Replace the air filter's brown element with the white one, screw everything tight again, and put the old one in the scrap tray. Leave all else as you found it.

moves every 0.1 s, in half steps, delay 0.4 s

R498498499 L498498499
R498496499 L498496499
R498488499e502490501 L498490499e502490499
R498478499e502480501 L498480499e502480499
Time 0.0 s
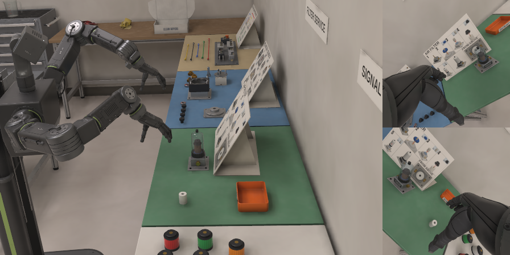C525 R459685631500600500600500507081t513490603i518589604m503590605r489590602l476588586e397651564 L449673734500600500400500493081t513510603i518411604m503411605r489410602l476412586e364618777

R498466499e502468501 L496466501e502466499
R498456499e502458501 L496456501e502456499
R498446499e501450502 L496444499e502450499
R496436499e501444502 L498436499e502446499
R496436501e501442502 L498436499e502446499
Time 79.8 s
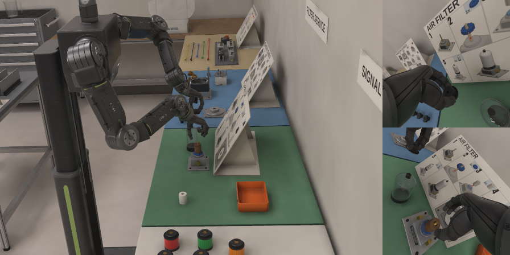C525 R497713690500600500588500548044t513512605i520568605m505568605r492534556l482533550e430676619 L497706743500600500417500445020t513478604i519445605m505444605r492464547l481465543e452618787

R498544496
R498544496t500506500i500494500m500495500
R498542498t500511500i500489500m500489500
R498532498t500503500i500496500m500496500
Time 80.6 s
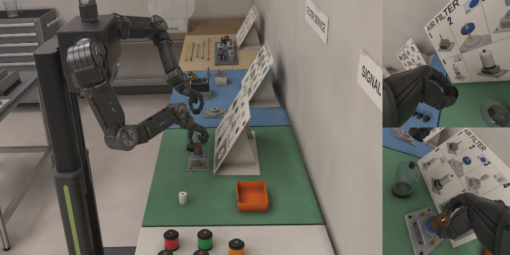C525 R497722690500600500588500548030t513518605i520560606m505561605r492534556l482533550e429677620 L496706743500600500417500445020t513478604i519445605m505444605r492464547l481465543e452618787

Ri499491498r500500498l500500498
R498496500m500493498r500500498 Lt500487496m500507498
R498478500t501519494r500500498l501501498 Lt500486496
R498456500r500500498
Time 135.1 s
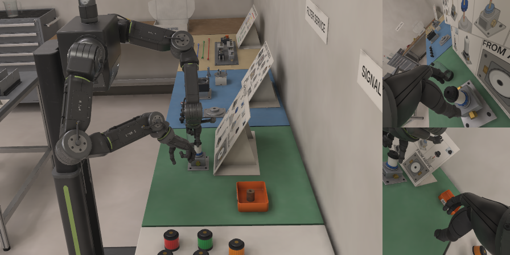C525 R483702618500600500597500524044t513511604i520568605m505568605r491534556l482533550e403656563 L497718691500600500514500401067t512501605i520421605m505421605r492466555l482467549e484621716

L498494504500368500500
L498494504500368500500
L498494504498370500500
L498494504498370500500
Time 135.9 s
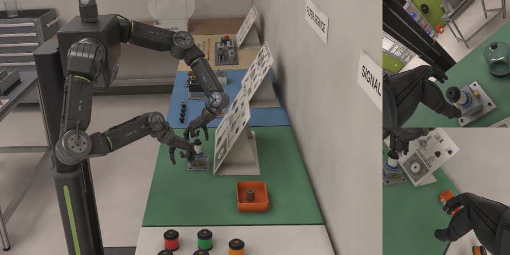C525 R483702618500600500597500524044t513511604i520568605m505568605r491534556l482533550e403655563 L497716690500600501599499512068t512501605i520421605m505420605r492466555l482467550e483625732

L496492502498368500500
L496492500498368498500
L496492498496380498500
L496490500496396498500e516448482
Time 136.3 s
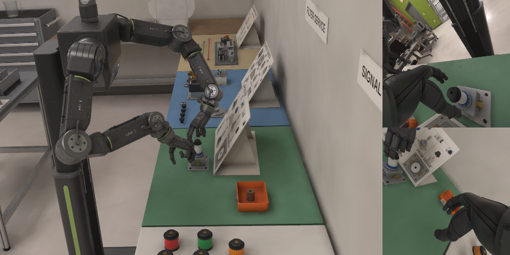C525 R482702618500600500597500524044t513511604i520568605m505568605r491534556l482533550e403655563 L497715690500600501563499578068t512501605i520421605m505420605r492466555l482467550e480622749

L496492502498414498500e508474490
L498494506502420498500e498500504
L496484508502414500500e488514522
L494470510500404500500e475530545
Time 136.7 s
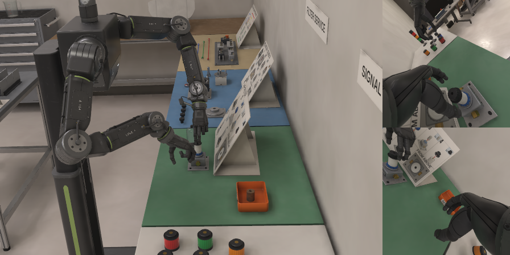C525 R482702619500600500597500524044t513511604i520568605m505568605r491534556l482533550e403656563 L497714690499600501491499600068t512501605i520421605m505420605r492466555l482467550e480613756

L489466532500396500500e451560571
L485470560502392500500e430580587
L480482594502398502500e416578592
L476490615500404500500e422550582
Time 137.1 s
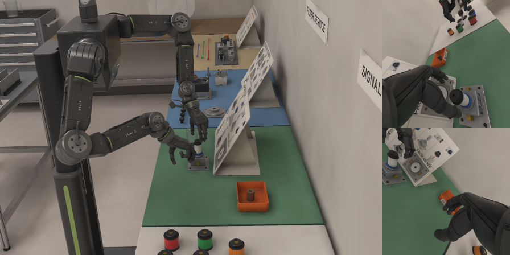C525 R483702618500600500597500524044t513511604i520568605m505568605r491534556l482533550e403656563 L497713690500600499443501582068t512501605i520421605m505420605r492466555l482467550e480610756

L475496627500408498500
L477498623500412498500
L480500606502424498500
L484502584500440498500
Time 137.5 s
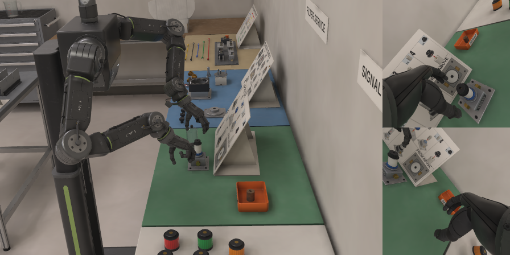C525 R482702618500600500597500524044t513511604i520568605m505568605r491534556l482533550e403655563 L495708698500600500406500534068t512501605i520421605m505420605r492466555l482467550e470621769

L489506556502460498500e480502516
L493512532500476500500e494502504
L496516514
L498518504
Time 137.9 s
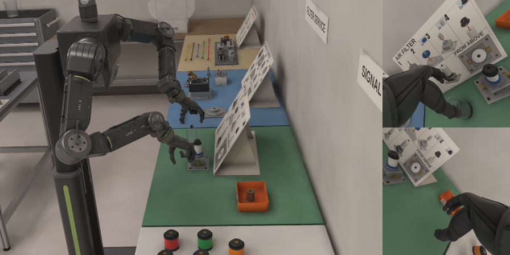C525 R482702619500600500597500524044t513511604i520568605m505568605r491534556l482533550e403655563 L491707719499600499401499483068t512501605i520421605m505420605r492466555l482467550e459625780

L498512500
hold
hold
hold
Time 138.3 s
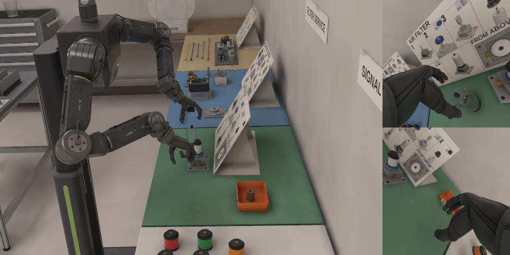C525 R482702619500600500597500524044t513511604i520568605m505568605r491534556l482533550e403656563 L490709726500600500406500465068t512501605i520421605m505420605r492466555l482467550e456625782

hold
hold
hold
L500500498
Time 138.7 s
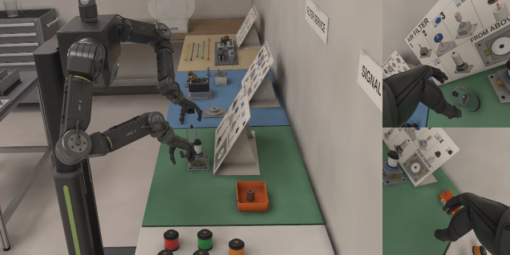C525 R482702619500600500597500524044t513511604i520568605m505568605r491534556l482533550e403656563 L490711726500600500406499465068t512501605i520421605m505420605r492466555l482467550e456626781

hold
hold
L498498500
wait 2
L500520500i500501500m500501500
L502540500t500494500i500504500m500504500r500500499
L502560500t500500499i500502500m500502500r500501500
L500566500t500497500i500503500m500503500
L498558500500500498500t501485500i500508500m500508499r500500499l500500499e508530478
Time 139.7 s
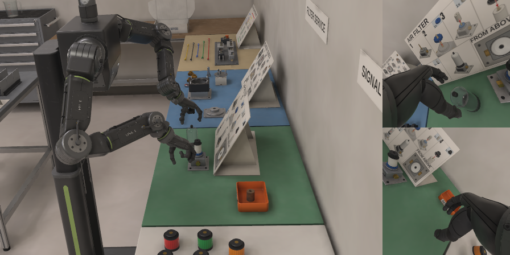C525 R482702619500600500597500524044t513511604i520568605m505568605r491534556l482533550e403656563 L490711726500600500406500465068t512501605i520421605m505420605r492466555l482467550e457626781

L498542500t500499500i501500500m500500501r500500501l500501500
L498522500i500498500m500498500
Lr500500501l500500501
hold
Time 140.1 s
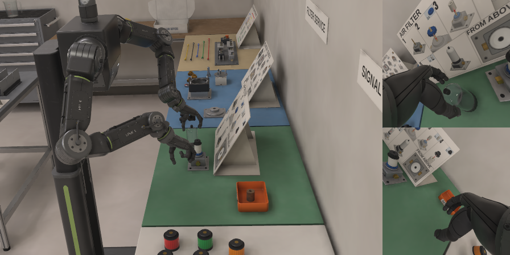C525 R483702619500600500597500524044t513511604i520568605m505568605r491534556l482533550e403656563 L491721726500600500406499465062t512498605i520424605m505424605r492467555l482467550e457631778

hold
Lt500497500i500503500m500503500
Lt500492500i500509500m500509500
Lt500499500i500501500m500503500
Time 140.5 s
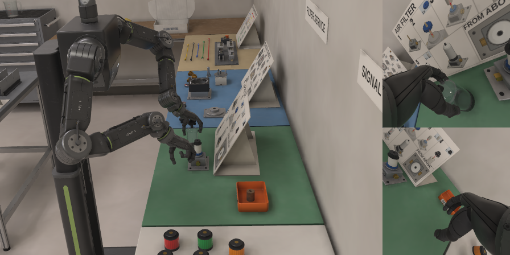C525 R482702619500600500597500524044t513511604i520568605m505568605r491534556l482533550e403656563 L491725726500600500406500465062t512498605i520424605m505423605r492466556l482467550e458634776

Lt501490500i500504500m500504500r500500499l500500499
Lt500499500i500502500m500502500
Lt500496500i500505500m500505500
Li500501500m500501500
Lt501484498i500506500m500506499r500500499
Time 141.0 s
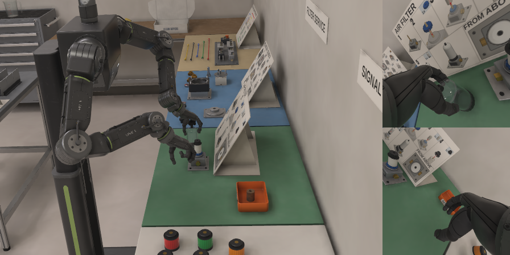C525 R482702619500600500597500524044t513511604i520568605m505568605r491534556l482533550e403656563 L491725726500600500406500465052t512493605i520428605m505429605r492466556l482467550e458634776

Lt502472494i499512499m500511498r500500498l501500498
Lt503466491i499516498m500515496r500500497
L498496502m500516496
L498480502t503467490i498519496m499519495r500500498l501500498
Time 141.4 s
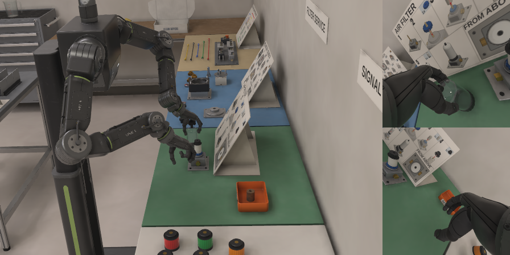C525 R483702619500600500597500524044t513511604i520568605m505568605r491534556l482533550e403656563 L491725726500600500406500465049t513492605i520431605m505430605r492466555l482467549e458634776

L498458500500502500500t502468491i498518497m499518496r500500498
L498426500500504500500t502470492i498517497m499517496r500500498l500500498
L498400498500506500500t502473493i499514498m500514497r500500498l500500498e491444534
L498384496500508500500t501476495i499512499m500512498r500500498e491436534
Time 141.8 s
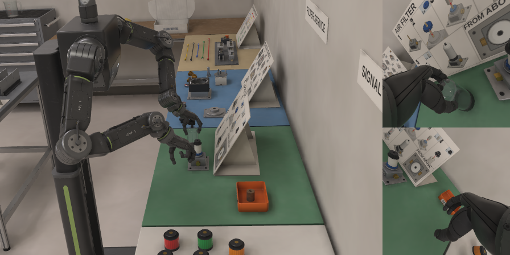C525 R482702619500600500597500524044t513511604i520568605m505568605r491534556l482533550e403656563 L491725726500600500406500465045t513488604i521431606m506430605r492467552l482467547e458634776

L500380488t501479496i499511499m501511498r500499498l500499498e497436526
L503394468t501481497i499510499m500510498e516452502
L507410444t501483497i499509499m500510498e565430463
L512436418500498502500r500499499l500499499e618402403
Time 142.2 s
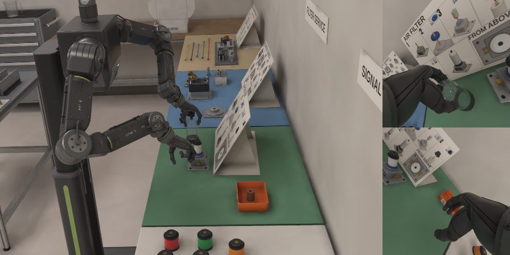C525 R483702619500600500597500524044t513511604i520568605m505568605r491534556l482533550e403656563 L491712726500600500406500467045t513489605i520432605m505431605r492467550l482467545e456628780

L518458402502494500500t501480497i499510499m500511498e639392357
Re504494496 L522478390502490500500t501475495i499513498m500513497e626408327
L522488384502488500500t502471493i498515498m500515496r499499499e596438322
L516494390502488500500t502469492e567462345
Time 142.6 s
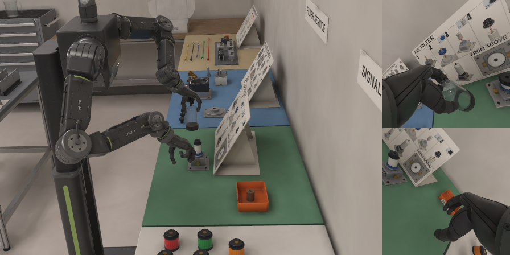C525 R482702619500600500597500524044t513511604i520568605m505568605r491534556l482533550e403656563 L491695720500600499405500469046t513489605i520431605m505431605r492466548l482466544e459618782

L510498408500490500500t502470492m500515496e541476373
L507502436500494500500e524482405
L505506464t502471493e513486438
L502512484500498500500t502473494i499514498m500514497r500499500e507494462
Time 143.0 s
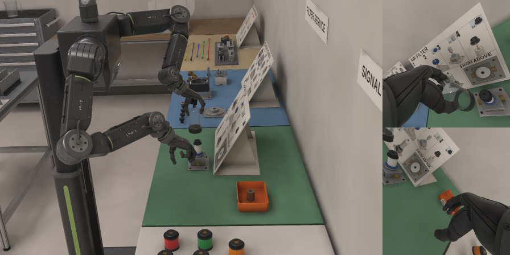C525 R483702618500600500597500524044t513511604i520568605m505568605r491534556l482533550e403655563 L495691701500600500407500464045t513489605i520432605m505431605r492465547l482465543e480603756

L500518496t502475494i499513498m500513497
L498514500t501477495i499512498m500512497
L498508502t501479496i499511499m500511498
Lt501479496i499510499
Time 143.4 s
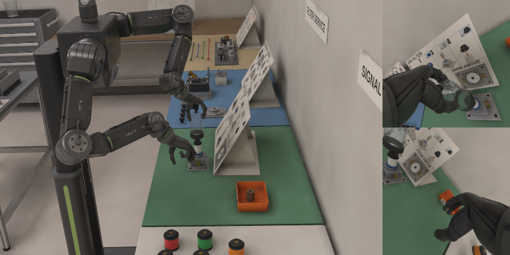C525 R482702618500600500597500524044t513511604i520568605m505568605r491534556l482533550e403655563 L497692690500600500408500460045t513489605i520432605m505431605r491464547l482465543e486599738

Lt501480497m500510498
hold
Lt501479496
Lt501477495i499511498m500512497
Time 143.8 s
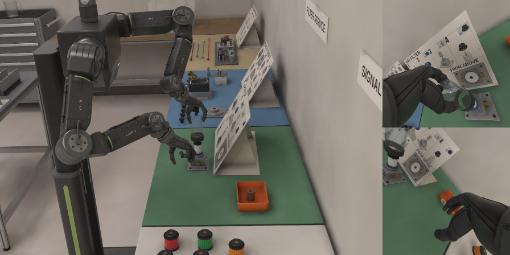C525 R483702618500600500597500524044t513511604i520568605m505568605r491534556l482533550e403655563 L497694690500600500408500460045t513489605i520432605m505431605r491464547l482465543e486600735

Lt502474494i498513498m500513497
L496498504t502471493i498514498m500515496
hold
hold
Lt502472493
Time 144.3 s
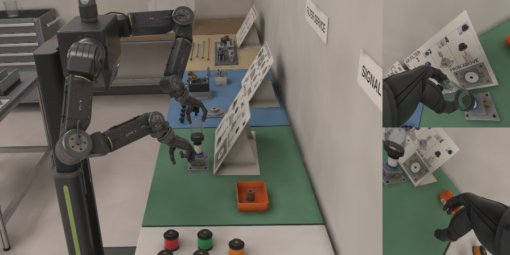C525 R482702618500600500597500524044t513511604i520568605m505568605r491534556l482533550e403655563 L497695690500600500408500460045t513489605i520432605m505431605r491464547l482465543e486601735

Lt502474494i499513498m500513497
Lt502475494
Lt501476495i499512499m500512497
L498502502500498500500t501477495
L498514500500490500500i499511499
L500528498500480500500
L500540498500468500500e503538474
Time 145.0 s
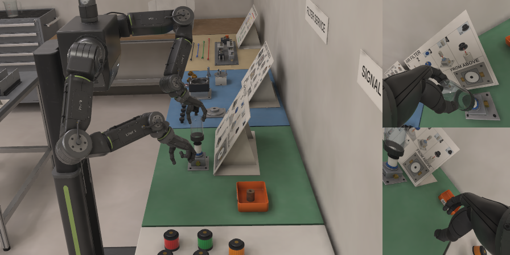C525 R483702618500600500597500524044t513511604i520568605m505568605r491534556l482533550e403655563 L496694690500600500408500460045t513489605i520432605m505431605r491464547l482465543e486601735

L498546500500458500500e503538462
L498548502500454498500e501538456
L498546502500452498500e499536456
L498542500500458500500e497534464
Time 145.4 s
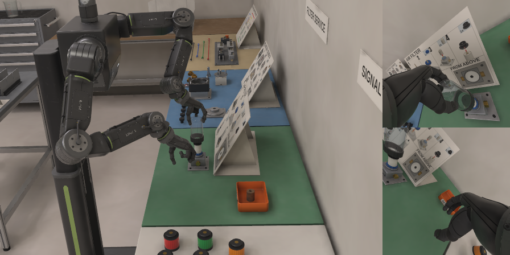C525 R482702618500600500597500524044t513511604i520568605m505568605r491534556l482533550e403655563 L497697690500600500411500455045t513489605i520432606m505431605r491464547l482465543e486603734

L496538502498464500500e497530472
L498530502498478500500
L498524502
L498520502
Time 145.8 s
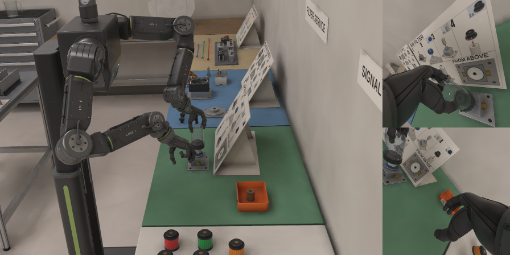C525 R483702618500600500597500524044t513511604i520568605m505568605r491534556l482533550e403655563 L497705690500600500425500434045t513489605i520432606m505431605r491464547l482465543e487610728

L498516502
L498512502
L498504502
hold
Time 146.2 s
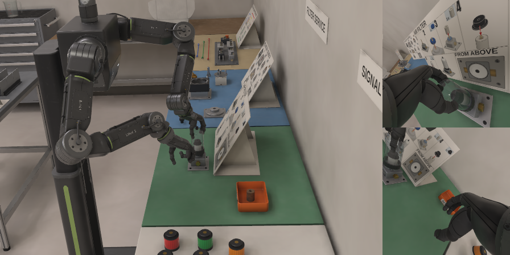C525 R483702618500600500597500524044t513511604i520568605m505568605r491534556l482533550e403655563 L497711690500600500436500423045t513489605i520432606m505431605r491464547l482465543e486614724

L498502502500500500500
hold
hold
L498500502500508500500
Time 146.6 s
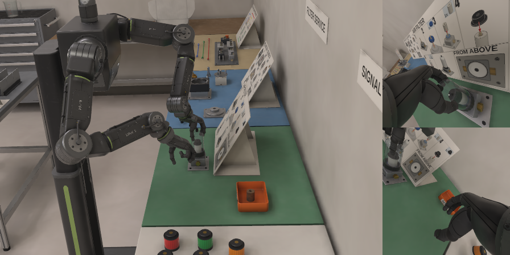C525 R482702618500600500597500524044t513511604i520568605m505568605r491534556l482533550e403655563 L497713690500600500437500423045t513489605i520432605m505431605r491464547l482465543e486616724

L498500502500522500500
L498502502500544500500t502476495i498512498e500496518
L498502502500568500500e499500542
L496502504500594500500e494510576
L496502504498616500500e486512602
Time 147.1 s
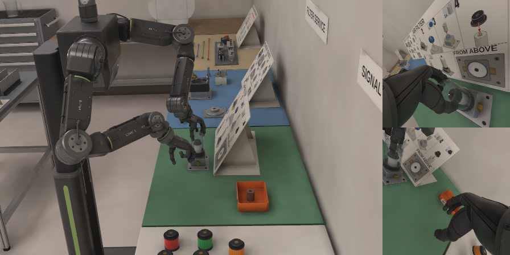C525 R482702618500600500597500524044t513511604i520568605m505568605r491534556l482533550e403655563 L497713690500600500435500424045t513489604i520432605m505431605r491464547l482465543e486616724

L496502504498630500500e475516625
L496502504498636500500e461516639
L498502504500638500500e453514635
L498500504500638498500
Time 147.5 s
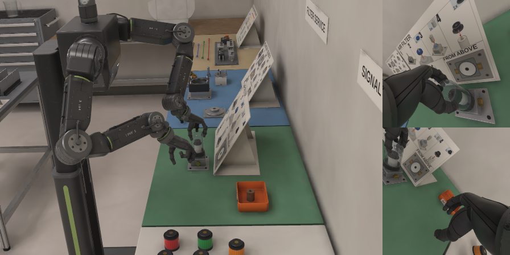C525 R482702618500600500597500524044t513511604i520568605m505568605r491534556l482533550e403655563 L497713690500600500410500456045t513489605i519432605m505431605r491464547l482465543e486616729

L498500502498640498500
L498500502498640498500t499474495
L500500502498640500500
L500500502500640500500
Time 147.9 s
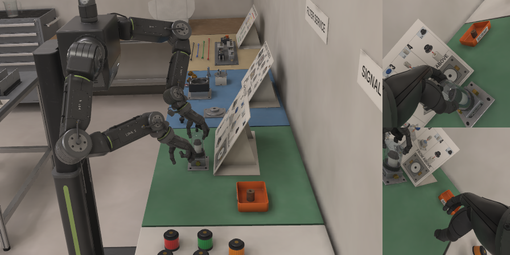C525 R482702619500600500597500524044t513511604i520568605m505568605r491534556l482533550e403655563 L496713690499600501405499532045t514490605i519432605m505432605r491464547l482465543e481618750

L500500502500638500500t499474495
L500500500500638500500t499473494e515512460
L498500500500638500500e511540460
L498500500500640500500e505562460
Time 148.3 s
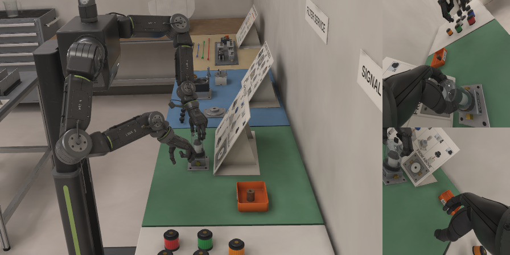C525 R482702619500600500597500524044t513511604i520568605m505568605r491534556l482533550e403655563 L496713690500600500459500591045t514490605i519433605m505432605r491464547l482465543e479612757

L500502502502638500500e507564444
L500502502502638500500
L500502500502638500500
L500500498502638500500
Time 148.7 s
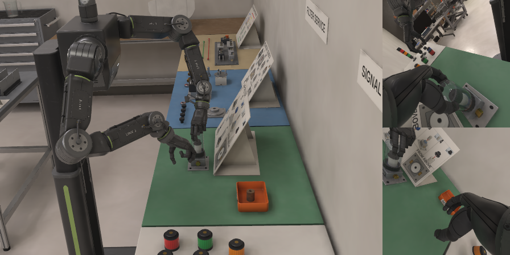C525 R483702619500600500597500524044t513511604i520568605m505568605r491534556l482533550e403655563 L496713690500600499538501593045t514491605i519433605m505433605r491464547l482465543e481612752

L498500498500638500500
L498500498500638500500t498475495i500511499
L498500498500640500500
L498500498502640498500
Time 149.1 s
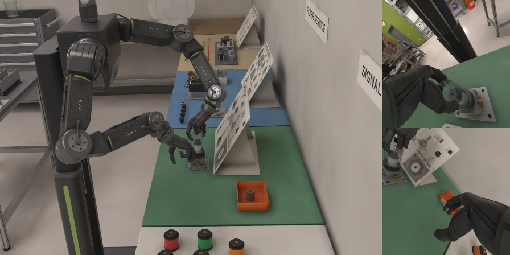C525 R482702618500600500597500524044t513511604i520568605m505568605r491534556l482533550e403655563 L496713691500600500593500537045t514490604i519432605m505432605r491464547l482465543e483621740

L496500500502640498500
L496500500502638498500e501476454
L496500500502638500500e501482472
L496500500502638500500e502484488
